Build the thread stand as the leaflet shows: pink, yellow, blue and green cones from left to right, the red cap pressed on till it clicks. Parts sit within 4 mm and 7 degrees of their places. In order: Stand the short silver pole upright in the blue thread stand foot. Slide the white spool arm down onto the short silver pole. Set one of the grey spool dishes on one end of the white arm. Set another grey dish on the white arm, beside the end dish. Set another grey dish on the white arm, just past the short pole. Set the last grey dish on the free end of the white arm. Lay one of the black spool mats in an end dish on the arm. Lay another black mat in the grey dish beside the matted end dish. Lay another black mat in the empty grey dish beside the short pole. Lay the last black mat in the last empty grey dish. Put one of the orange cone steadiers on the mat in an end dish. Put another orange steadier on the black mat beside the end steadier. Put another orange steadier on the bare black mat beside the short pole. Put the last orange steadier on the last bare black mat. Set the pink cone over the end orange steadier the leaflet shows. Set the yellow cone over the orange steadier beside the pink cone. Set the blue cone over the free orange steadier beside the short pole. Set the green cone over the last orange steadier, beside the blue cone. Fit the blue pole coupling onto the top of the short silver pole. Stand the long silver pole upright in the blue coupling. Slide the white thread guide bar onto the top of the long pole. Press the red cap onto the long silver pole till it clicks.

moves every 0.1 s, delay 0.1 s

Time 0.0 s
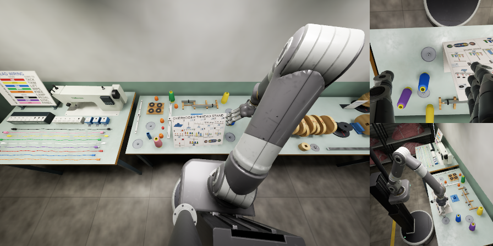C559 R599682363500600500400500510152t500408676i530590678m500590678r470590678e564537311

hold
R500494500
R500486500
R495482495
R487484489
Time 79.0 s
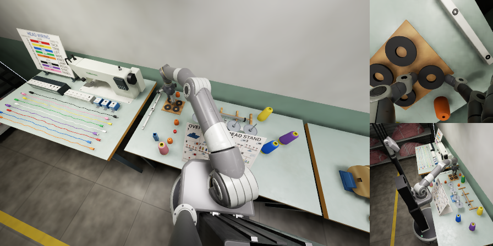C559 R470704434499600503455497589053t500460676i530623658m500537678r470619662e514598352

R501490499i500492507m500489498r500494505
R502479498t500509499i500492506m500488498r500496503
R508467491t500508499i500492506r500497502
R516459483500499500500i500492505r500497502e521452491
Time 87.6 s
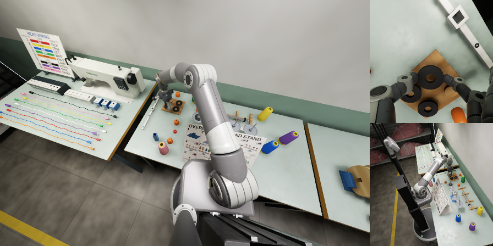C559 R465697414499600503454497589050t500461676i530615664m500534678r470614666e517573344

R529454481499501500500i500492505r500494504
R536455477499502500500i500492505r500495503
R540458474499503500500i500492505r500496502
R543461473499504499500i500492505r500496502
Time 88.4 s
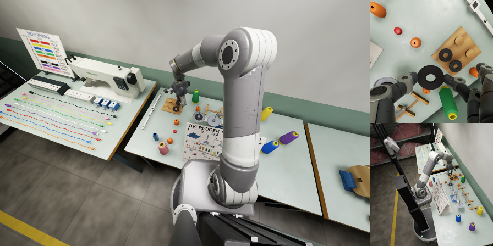C559 R498662393499600504462496593050t500461676i530599675m500534678r470601674e539537316

R552475473499506499500
R552477472499505499500r500497501
R553479472499505500500i500498501
R555482473499505500500
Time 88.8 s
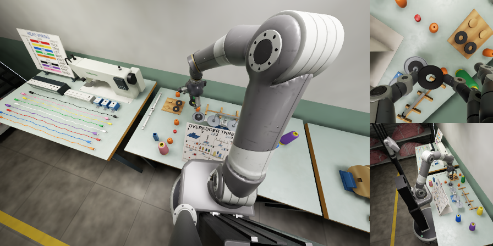C559 R520652381499600504470496595050t500461676i530596676m500534678r470596676e545527297

R556488473499505499500
R554494474498505499500
R546505479499504500500
R535515485499503500500
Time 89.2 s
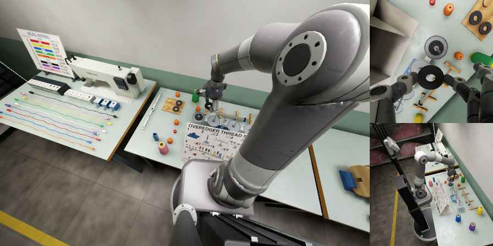C559 R541647370500600503477496597050t500461676i530595677m500534678r470595676e547523286

R521520491
R509519497
R503512499
hold
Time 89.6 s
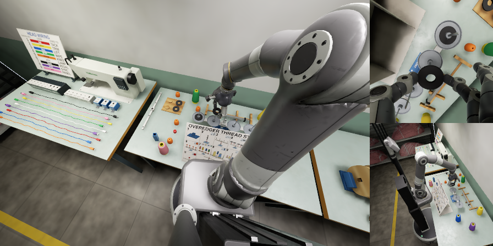C559 R552655366499600502479497598050t500461676i530595677m500534678r470595676e549524287

hold
R499500500
hold
hold
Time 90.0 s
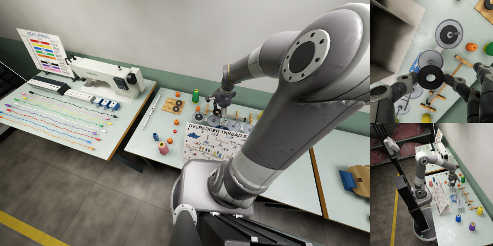C559 R552656366500600503479497598050t500461676i530595677m500534678r470595676e549524287

hold
hold
R500508501
R500516501500500499500
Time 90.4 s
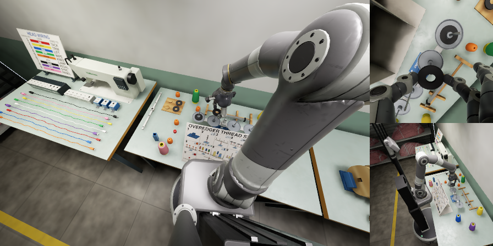C559 R552656366500600503479497598050t500461676i530595677m500534678r470595676e549524287

R500522501
R500524500
R500526500
R500527500
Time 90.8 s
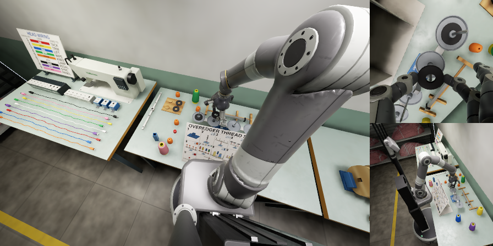C559 R552665366500600502479498598050t500461676i530595677m500534678r470595676e551526294

R500527500
R500524500e507508517
R500517500e506506513
R500511499
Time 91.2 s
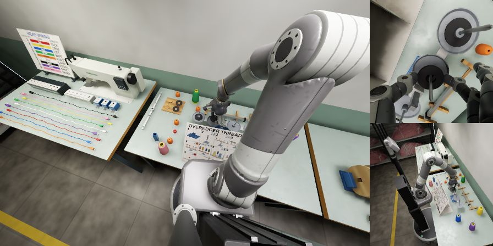C559 R551677366500600502479498598050t500461676i530595677m500534678r470595676e555531304

R500505499
hold
hold
hold
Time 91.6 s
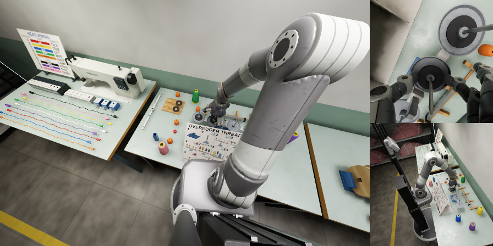C559 R551679366500600503479498598050t500461676i530595677m500534678r470595676e555531305

hold
Rt500506499m500490498
R500499500t500502500m500496500
R500498501t500499500m500501500
R500496500t500498500m500502500
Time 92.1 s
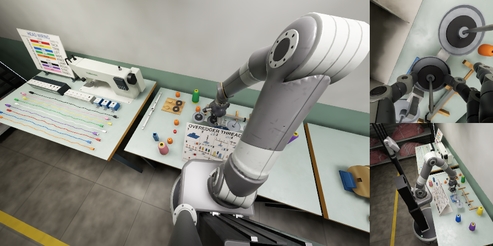C559 R551679366500600503479498598052t500460676i530595677m500535678r470595676e555531304

R500489500t500497500m500503500
R497480500500501500500t500496500m500503500
R486475500500505500500t500489500i500514493m500511500r500513493
R473475501500510500500t500484500i500517491m500517500r500520489
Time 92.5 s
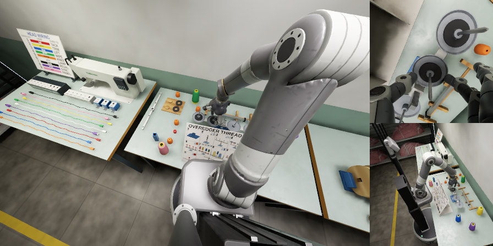C559 R549672366500600503482497598061t500456676i530598675m500540678r470598675e552528299

R459481506500517500500t500487500i500521487r500520488
R450489511500524500500i500517488r500516489
R447497517499527500500r500511492
R447503522500527501500i500507494r500507494
